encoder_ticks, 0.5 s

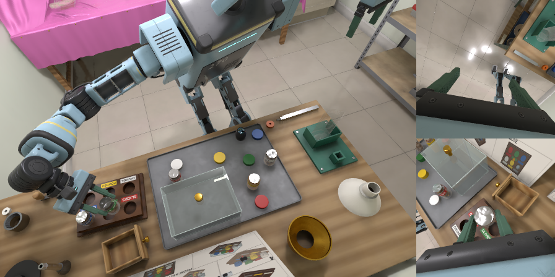R joints -7 74 59 80 105 -92 118, 386 -650 126, 43 39 -82, 68 -74 0, 41. L joints 19 122 32 113 126 -93 36, 395 366 282, 0 0 -100, 0 -100 0, 110. Torso joints 365. Base. Camera 733 -456 769, -47 24 -85, 55 83 -8
1970,2888,2717,2953,3244,999,3389,41,2262,3433,2411,3333,3478,990,2458,110,365,0,0,2048

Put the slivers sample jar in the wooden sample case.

1972,2879,2682,2871,3241,1009,3296,28,2262,3433,2411,3333,3478,990,2458,110,365,0,0,2048
